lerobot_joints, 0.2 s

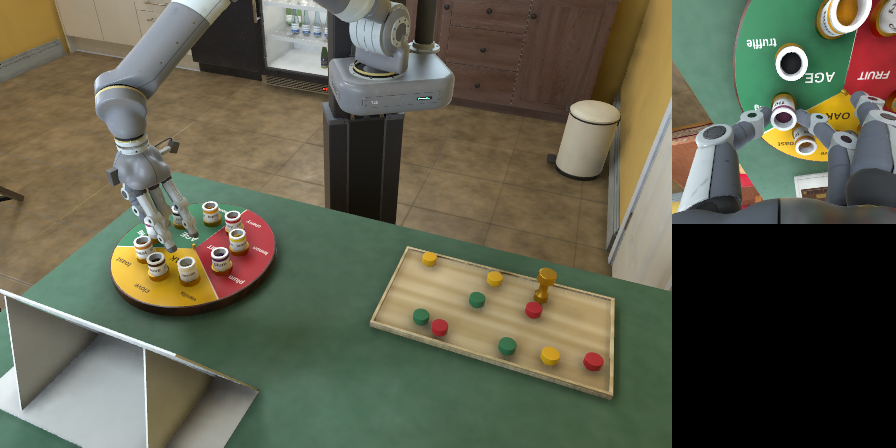R joints 52 50 -15 82 -1 58 -128, 363 -565 75, 0 0 -100, 75 66 0, 27, tips 0 -27 175, 30 95 176, 0 24 178, -30 102 174. Torso joints 820. Base. Camera 1351 -338 769, -78 14 -60, 18 98 -1
{"j1.pos": 52.1, "j2.pos": 49.9, "j3.pos": -14.7, "j4.pos": 82.2, "j5.pos": -0.8, "j6.pos": 58.0, "j7.pos": -128.1, "grip.pos": 18, "thumb_x.pos": 0.0, "thumb_y.pos": -26.8, "thumb_z.pos": 175.3, "index_x.pos": 30.3, "index_y.pos": 94.9, "index_z.pos": 175.9, "middle_x.pos": 0.0, "middle_y.pos": 23.9, "middle_z.pos": 177.9, "ring_x.pos": -30.3, "ring_y.pos": 101.7, "ring_z.pos": 174.1, "t1.pos": 820.4, "forward.pos": 0.0, "left.pos": 0.0, "turn_left.pos": 0.0}

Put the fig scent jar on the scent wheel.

{"j1.pos": 52.2, "j2.pos": 50.2, "j3.pos": -14.5, "j4.pos": 82.2, "j5.pos": -0.6, "j6.pos": 57.5, "j7.pos": -128.0, "grip.pos": 8, "thumb_x.pos": 0.0, "thumb_y.pos": -11.4, "thumb_z.pos": 169.6, "index_x.pos": 30.3, "index_y.pos": 94.7, "index_z.pos": 176.0, "middle_x.pos": 0.0, "middle_y.pos": 0.7, "middle_z.pos": 169.4, "ring_x.pos": -30.3, "ring_y.pos": 107.7, "ring_z.pos": 169.7, "t1.pos": 820.4, "forward.pos": -0.2, "left.pos": 0.0, "turn_left.pos": 0.0}
